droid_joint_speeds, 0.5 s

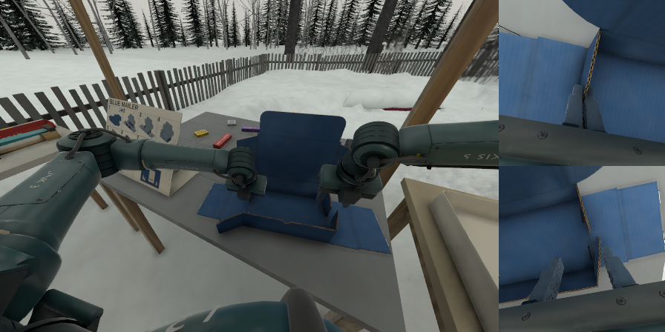R joints 118 34 -117 115 -89 67 -103, 451 -119 122, 28 0 -96, 3 -100 1, 55. L joints 86 37 -97 111 -119 77 -101, 486 115 43, 39 -1 -92, 0 -100 1, 2. Torso joints 300. Base. Head 14 37. Camera 112 21 461, 77 20 -61, 25 -97 0

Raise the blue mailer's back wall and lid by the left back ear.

[0.09, 0.14, -0.08, 0.21, -0.17, -0.04, 0.12, 0.50, 0.00, 0.00, 0.00, 0.00, 0.00, 0.00, 0.00, 1.00, 0.000, 0.000, 0.000, 0.000, 0.00, 0.00]
